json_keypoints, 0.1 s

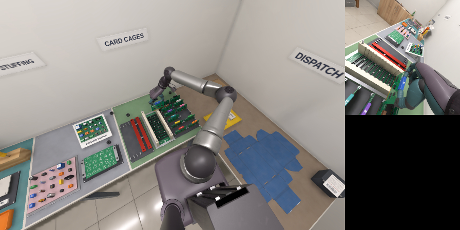R 543 51 173, -1 1 -100, -15 99 2, 22, tips 17 21 107, 17 71 108, 6 45 63, -10 42 56, -22 41 51. Base. Camera 9 128 824, 52 -19 -84, -34 -94 0
{"arm": {"points": [544.4, 49.0, 293.1, 546.3, 29.8, 172.8, 540.1, 71.5, 173.4], "thumb": [16.7, 21.0, 106.7], "index": [16.7, 71.3, 107.5], "middle": [6.2, 44.9, 62.7], "ring": [-9.8, 42.3, 56.0], "little": [-21.9, 41.2, 51.0]}, "base": [0.0, 0.0, 0.000]}

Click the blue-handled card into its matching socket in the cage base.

{"arm": {"points": [561.1, 106.8, 285.3, 562.4, 95.8, 165.0, 558.5, 122.1, 165.5], "thumb": [17.4, 28.7, 104.5], "index": [17.9, 63.3, 105.2], "middle": [6.2, 45.0, 62.7], "ring": [-9.9, 42.5, 55.8], "little": [-21.6, 41.2, 50.9]}}
